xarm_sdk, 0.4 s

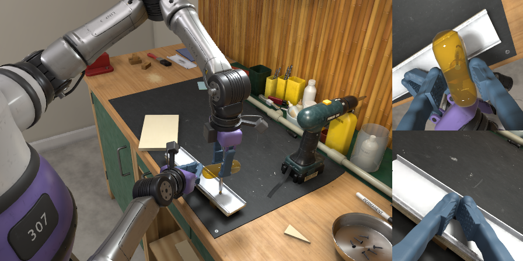R 381 352 906, 22 91 -36, 97 -23 1, 0. L 462 288 984, -4 1 -100, 55 -83 -3, 29. Camera 571 -353 1513, -22 81 -55, 97 26 0
right.set_servo_cartesian([381.2, 351.6, 905.5, 177.9, -69.1, 78.7])
right.set_gripper_position(0)
left.set_servo_cartesian([462.0, 288.1, 983.7, -178.3, 1.3, 33.4])
left.set_gripper_position(249)

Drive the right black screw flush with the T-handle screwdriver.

right.set_servo_cartesian([382.9, 350.6, 891.8, 179.2, -67.7, 77.1])
left.set_servo_cartesian([461.9, 290.1, 975.0, -178.3, 1.6, -18.2])
left.set_gripper_position(4)
